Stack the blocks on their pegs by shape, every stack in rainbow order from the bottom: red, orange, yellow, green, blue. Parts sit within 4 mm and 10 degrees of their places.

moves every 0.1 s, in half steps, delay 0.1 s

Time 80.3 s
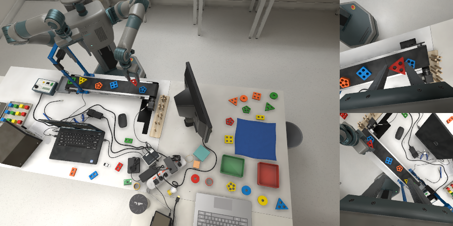C565 R354720445500600500411500454079e276682460 L415781441500600500596500471057e437699522

hold
hold
hold
R497496504
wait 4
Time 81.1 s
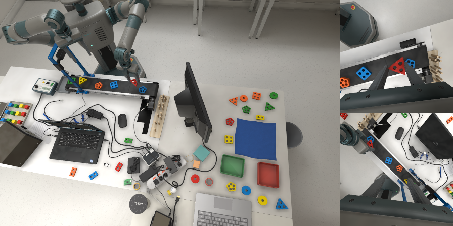C565 R354720446500600500411500454079e275682460 L415781441500600500596500471057e437699522

R499492503e504496498 L498492501e497496495
R499480503e504484498 L499478503e497484495
R499464503e504468498 L499462503e498468496
R499450503e505456497 L499448503e500458496
R499438503e506448499 L499438503e498450496
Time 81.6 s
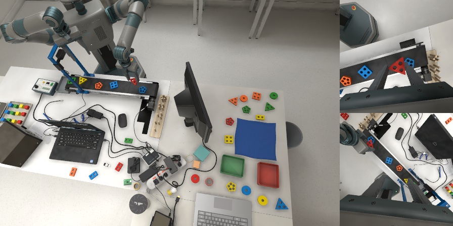C565 R354716446500600500411500454079e275679460 L415777441500600500596500471057e437696522

R501436502e506448499 L500436500e498450496
R501438502e506448499 L501438502e498450496
R499442503e505450497 L499442503e500452496
R499446503e503450496 L499446503e500452496
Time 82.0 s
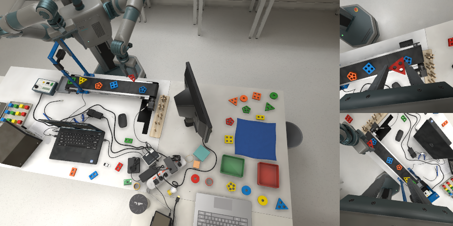C565 R354705446500600500411500454079e276669461 L415767441500600500596500471057e437686523

R499448503e503450496 L499448503e499452494
R499446503e503450496 L499446503e499452494
R499446503e503450496 L499446503e499452494
R499444503e504450498 L499444503e499452494
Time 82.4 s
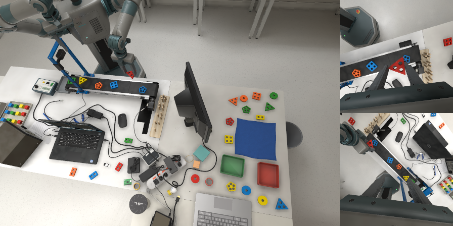C565 R354696446500600500411500454079e276660461 L415757441500600500596500471057e437677523

R499446503e503450496 L499446503e499452494
R499446503e503450496 L499444503e499452494
R499450503e502450495 L498448501e499452494
R499460503e499454494 L498458501e501456493
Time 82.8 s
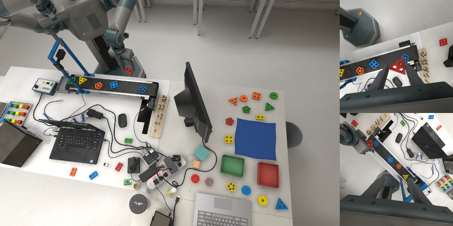C565 R354687446500600500411500454079e276650461 L415748441500600500596500471057e437668523

R499474503e499470494 L501474502e501472493
Re502488495
hold
hold
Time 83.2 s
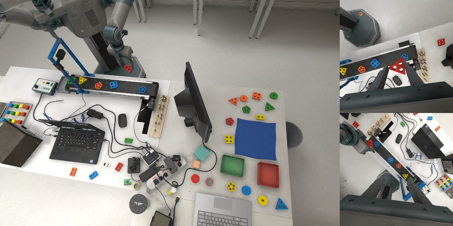C565 R354683446500600500411500454079e275644460 L415744441500600500596500471057e437661522

R499496503
hold
hold
B503498498
B512492493
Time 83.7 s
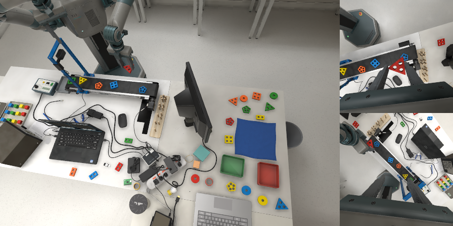C565 R354683446500600500411500454079e275644460 L415744441500600500596500471057e437661522

B524483486
B535475479
L493504490 B541471475
B542470474
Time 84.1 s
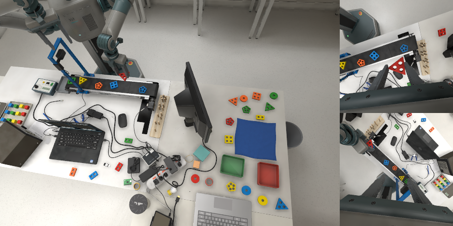C565 R346683431499600500409499458079e270644451 L407744423500600500594500467057e433662507

B539473477
B531478482
B519486488
hold
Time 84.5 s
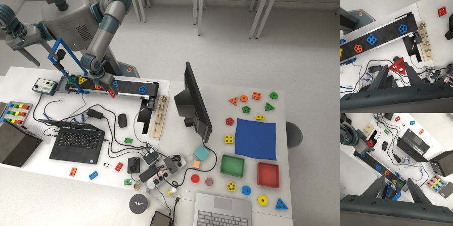C565 R333683409500600500407500464079e258644435 L393744398501600500592500461057e425661479

hold
hold
hold
hold
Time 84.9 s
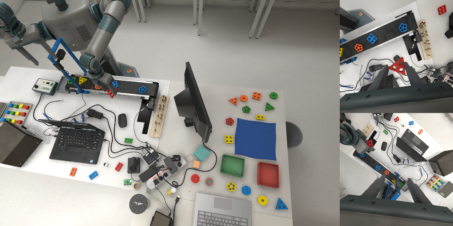C565 R333682411500600500407500464079e256644433 L393743399500600499592500460057e425661477

hold
hold
hold
hold
